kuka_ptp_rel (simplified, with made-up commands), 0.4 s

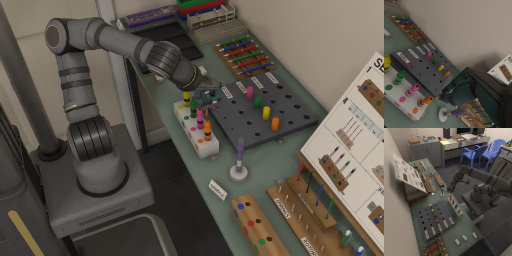R joints 90 -49 40 128 62 75 -63, 360 -61 151, 0 1 -100, 100 1 0, 0, tips 13 30 105, 14 44 106, 5 37 59. Torso joints 400. Base. Camera 57 -767 872, 24 65 -72, 92 -38 -4

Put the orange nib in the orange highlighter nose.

PTP_REL {A1 -2.18, A2 -0.34, A3 0.35, A4 5.56, A5 3.26, A6 -4.48, A7 -3.50}
